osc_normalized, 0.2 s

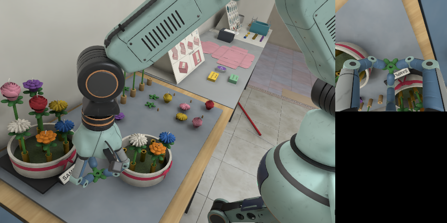R 414 349 74, 0 1 -100, 88 48 1, 27, tips 0 -22 132, 19 10 132, -19 10 131. Base. Camera 186 638 512, 26 -79 -55, -89 -42 18

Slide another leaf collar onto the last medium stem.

[0.085, -0.041, 0.191, 0.000, 0.000, 0.000, 0.83, 0.000, 0.000, 0.000, 0.004, 0.008, 0.006, 0.000, 0.000, 0.000, 0.000, 0.000, 0.000]
